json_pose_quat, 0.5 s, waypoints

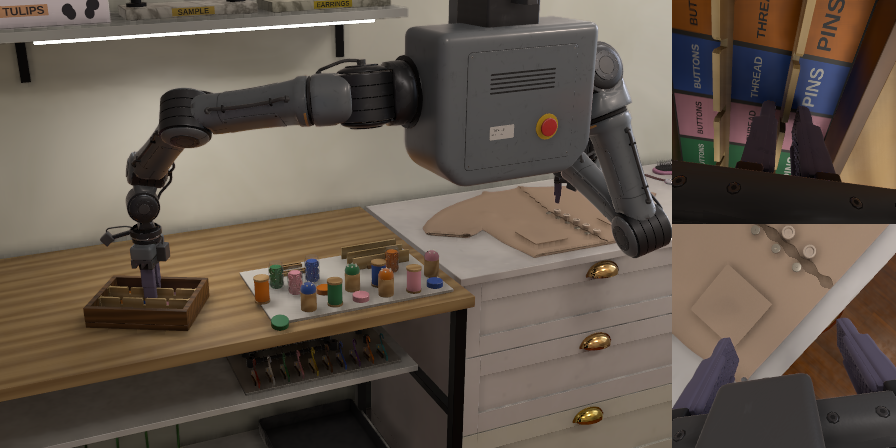R 307 -471 149, 36 -31 -88, -64 -77 0, 94. L 454 595 40, 0 0 -100, 87 -49 0, 18. Camera -1267 833 812, 87 -35 -35, -38 -92 -2
{"right": {"position": [0.307, -0.471, 0.149], "rotation": [0.086, 0.911, -0.331, 0.231], "gripper": 0.094}, "left": {"position": [0.454, 0.595, 0.040], "rotation": [0.000, -0.862, -0.507, 0.002], "gripper": 0.018}}

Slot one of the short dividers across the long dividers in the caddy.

{"right": {"rotation": [0.085, 0.911, -0.331, 0.231]}, "left": {"position": [0.455, 0.592, 0.070], "rotation": [0.000, -0.862, -0.507, 0.001]}}
